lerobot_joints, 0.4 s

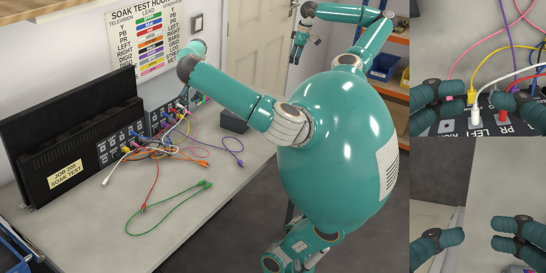R joints 104 118 -72 126 111 -88 -72, 344 -400 1052, 10 2 -99, -25 97 -1, 26, tips 0 -22 130, 12 21 131, -12 21 130. L joints 122 39 -97 77 106 -83 -34, 552 71 970, 4 13 -99, 6 99 14, 26, tips 0 22 129, 12 -21 131, -12 -21 131. Torso joints 443. Base. Camera -368 1118 1785, 51 -64 -57, -78 -63 1
{"right_j1.pos": 104.1, "right_j2.pos": 118.3, "right_j3.pos": -72.0, "right_j4.pos": 125.8, "right_j5.pos": 111.3, "right_j6.pos": -87.7, "right_j7.pos": -71.5, "right_grip.pos": 21, "right_thumb_x.pos": 0.0, "right_thumb_y.pos": -22.2, "right_thumb_z.pos": 129.6, "right_index_x.pos": 11.5, "right_index_y.pos": 21.1, "right_index_z.pos": 130.6, "right_middle_x.pos": -11.5, "right_middle_y.pos": 21.0, "right_middle_z.pos": 130.4, "left_j1.pos": 122.2, "left_j2.pos": 39.5, "left_j3.pos": -97.1, "left_j4.pos": 77.4, "left_j5.pos": 106.4, "left_j6.pos": -83.3, "left_j7.pos": -33.7, "left_grip.pos": 20, "left_thumb_x.pos": 0.0, "left_thumb_y.pos": 21.8, "left_thumb_z.pos": 129.1, "left_index_x.pos": 11.5, "left_index_y.pos": -21.1, "left_index_z.pos": 130.6, "left_middle_x.pos": -11.5, "left_middle_y.pos": -20.9, "left_middle_z.pos": 130.8, "t1.pos": 443.1, "forward.pos": 0.0, "left.pos": 0.0, "turn_left.pos": 0.0}

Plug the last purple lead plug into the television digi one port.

{"right_j1.pos": 104.2, "right_j2.pos": 118.3, "right_j3.pos": -72.0, "right_j4.pos": 125.8, "right_j5.pos": 111.3, "right_j6.pos": -87.7, "right_j7.pos": -71.5, "right_grip.pos": 21, "right_thumb_x.pos": 0.0, "right_thumb_y.pos": -21.9, "right_thumb_z.pos": 129.6, "right_index_x.pos": 11.5, "right_index_y.pos": 20.8, "right_index_z.pos": 130.5, "right_middle_x.pos": -11.5, "right_middle_y.pos": 21.0, "right_middle_z.pos": 130.3, "left_j1.pos": 123.5, "left_j2.pos": 40.4, "left_j3.pos": -98.0, "left_j4.pos": 79.5, "left_j5.pos": 107.6, "left_j6.pos": -82.9, "left_j7.pos": -32.8, "left_grip.pos": 20, "left_thumb_x.pos": 0.0, "left_thumb_y.pos": 21.7, "left_thumb_z.pos": 129.2, "left_index_x.pos": 11.5, "left_index_y.pos": -20.8, "left_index_z.pos": 130.4, "left_middle_x.pos": -11.5, "left_middle_y.pos": -20.5, "left_middle_z.pos": 130.7, "t1.pos": 443.0, "forward.pos": 0.1, "left.pos": 0.0, "turn_left.pos": 0.0}
